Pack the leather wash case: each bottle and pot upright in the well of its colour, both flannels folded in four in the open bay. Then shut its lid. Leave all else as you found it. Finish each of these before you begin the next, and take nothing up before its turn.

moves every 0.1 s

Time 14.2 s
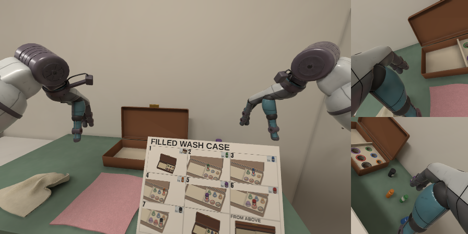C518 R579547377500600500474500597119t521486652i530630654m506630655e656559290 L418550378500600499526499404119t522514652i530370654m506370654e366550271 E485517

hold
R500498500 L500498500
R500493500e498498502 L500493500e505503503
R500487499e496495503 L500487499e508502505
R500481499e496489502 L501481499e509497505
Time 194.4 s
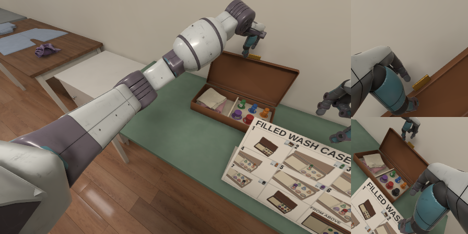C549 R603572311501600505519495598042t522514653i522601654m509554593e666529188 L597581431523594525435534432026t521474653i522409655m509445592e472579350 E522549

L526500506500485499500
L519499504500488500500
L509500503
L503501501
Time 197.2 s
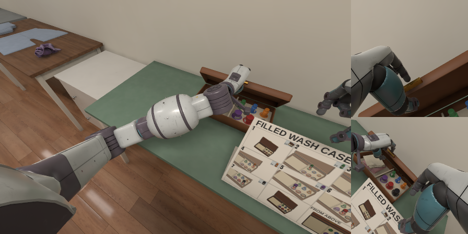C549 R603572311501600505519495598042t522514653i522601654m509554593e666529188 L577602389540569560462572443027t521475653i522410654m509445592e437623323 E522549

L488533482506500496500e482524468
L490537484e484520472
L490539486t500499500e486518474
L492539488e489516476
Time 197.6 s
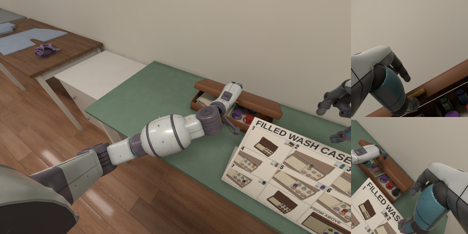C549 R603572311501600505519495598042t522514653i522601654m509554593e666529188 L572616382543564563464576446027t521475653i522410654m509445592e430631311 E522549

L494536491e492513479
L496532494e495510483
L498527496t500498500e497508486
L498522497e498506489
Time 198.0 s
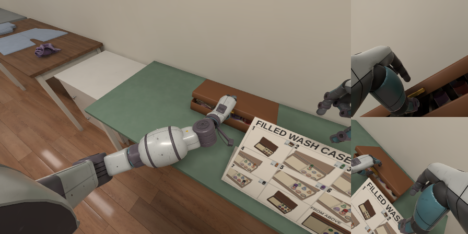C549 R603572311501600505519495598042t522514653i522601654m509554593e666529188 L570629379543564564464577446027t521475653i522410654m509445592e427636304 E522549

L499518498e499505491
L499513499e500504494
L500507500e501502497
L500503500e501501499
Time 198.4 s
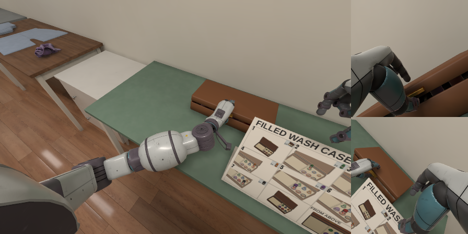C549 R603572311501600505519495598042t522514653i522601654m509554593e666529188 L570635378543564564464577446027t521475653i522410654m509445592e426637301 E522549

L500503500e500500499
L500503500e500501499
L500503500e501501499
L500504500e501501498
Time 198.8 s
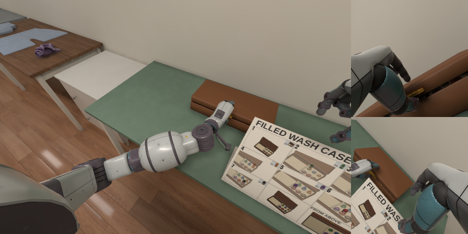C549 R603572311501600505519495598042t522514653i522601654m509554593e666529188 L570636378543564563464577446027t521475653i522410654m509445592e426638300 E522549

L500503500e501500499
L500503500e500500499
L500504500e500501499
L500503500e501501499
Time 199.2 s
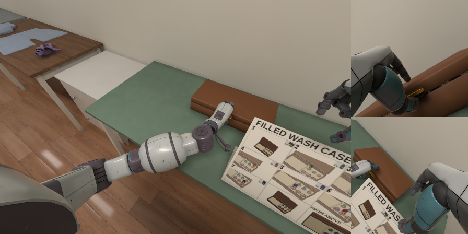C549 R603572311501600505519495598042t522514653i522601654m509554593e666529188 L570637378543564564464577446027t521475653i522410654m509445592e426638300 E522549

L500503500e501501499
L500503500e500501499
L500502500t500498500e500501499
L500502500t500499500e500500499
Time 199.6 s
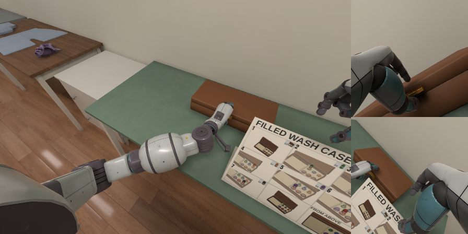C549 R603572311501600505519495598042t522514653i522601654m509554593e666529188 L570638378543564564464577446026t521474653i522410654m509445592e426638299 E522549

Lt500501500e500500499
Lt500501500
hold
hold
L494499491
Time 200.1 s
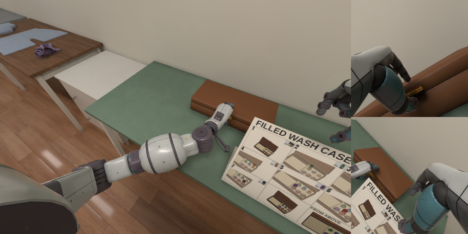C549 R603572311501600505519495598042t522514653i522601654m509554593e666529188 L570639378543564563464577446026t521474653i522410654m509445592e426638299 E522549

L487498480
L480490470497500502500e477498494
L477477466494499504500e476491504
L478463467490499507500e481484517
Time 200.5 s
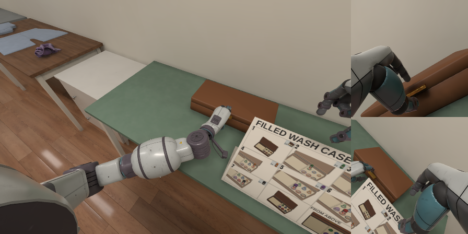C549 R603572311501600505519495598042t522514653i522601654m509554593e666529188 L563634368541567561463574444026t521474653i522410654m509445592e419638297 E522549

L481457469487500509500e491481525
L483454472486500509500e500481530
L484456474486500509500e506482530
L487464478488501508500
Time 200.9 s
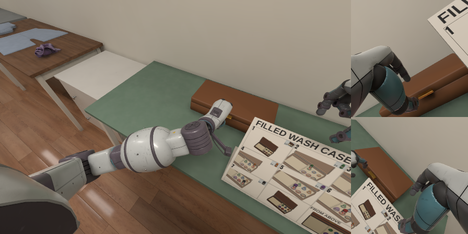C549 R603572311501600505519495598042t522514653i522601654m509554593e666529188 L555618356533581549456559432026t521474653i522410654m509445592e417631307 E522549

L491473484491501506500
L495487491495500504500
hold
hold
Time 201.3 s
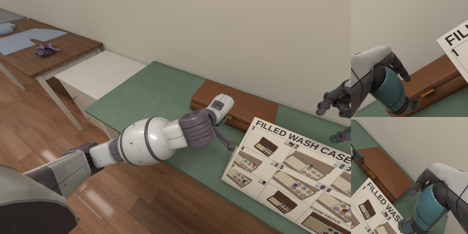C549 R603572311501600505519495598042t522514653i522601654m509554593e666529188 L552611351528586542452551428026t521474653i522410654m509445592e420628312 E522549

hold
L500499500
hold
L500498500
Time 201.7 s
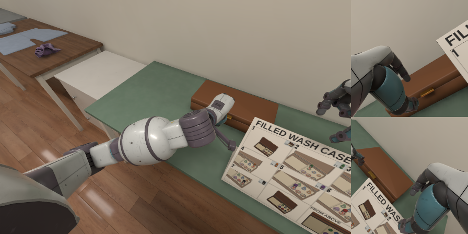C549 R603572311501600505519495598042t522514653i522601654m509554593e666529188 L552611351528586542452550428026t521474653i522410654m509445592e420628312 E522549

hold
hold
hold
hold
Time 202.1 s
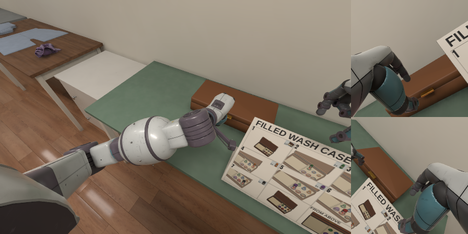C549 R603572311501600505519495598042t522514653i522601654m509554593e666529188 L552611351528586542452550428026t521474653i522410654m509445592e420628312 E522549

hold
hold
hold
hold
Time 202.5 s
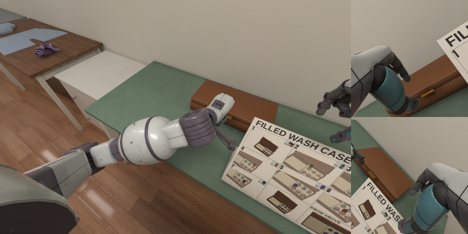C549 R603572311501600505519495598042t522514653i522601654m509554593e666529188 L552611351528586542452550428026t521474653i522410654m509445592e420628312 E522549

hold
hold
hold
hold
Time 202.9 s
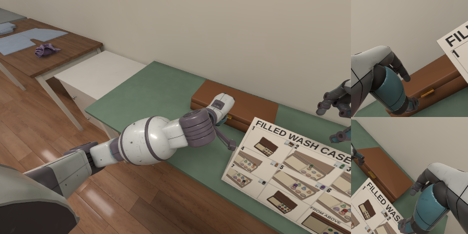C549 R603572311501600505519495598042t522514653i522601654m509554593e666529188 L552611351528586542452550428026t521474653i522410654m509445592e420628312 E522549

done
